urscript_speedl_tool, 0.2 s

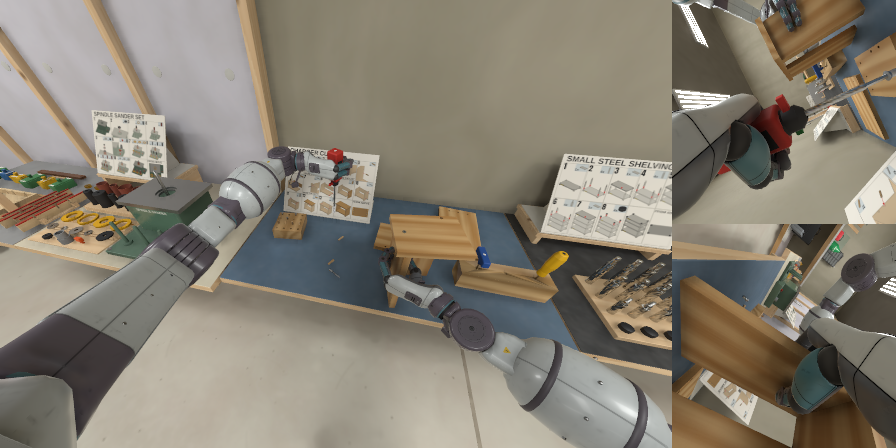R 180 507 440, 3 -2 100, -100 -1 3, 15, tips 16 37 153, 32 72 155, 7 72 155. L 57 367 757, 85 3 53, -53 11 84, 0, tips 13 -55 141, 27 -38 131, 8 -43 97. Base. Head 13 41. Camera 1442, 0 66 76, 100 0 0

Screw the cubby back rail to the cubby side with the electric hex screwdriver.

speedl(in_tool([0.000, 0.000, 0.000, 0.00, 0.00, 0.00]), a=5) # right
rq_move(224) # right
set_thumb([0.003, -0.006, 0.002]) # right
set_index([0.000, 0.000, 0.000]) # right
set_middle([-0.003, 0.009, 0.000]) # right
speedl(in_tool([0.000, 0.000, 0.000, 0.00, 0.00, 0.00]), a=5) # left
rq_move(255) # left
set_thumb([0.000, 0.000, 0.000]) # left
set_index([0.000, 0.000, 0.000]) # left
set_middle([0.000, 0.000, 0.000]) # left
set_base([0.000, 0.000, 0.00])
set_head([0.00, 0.00])
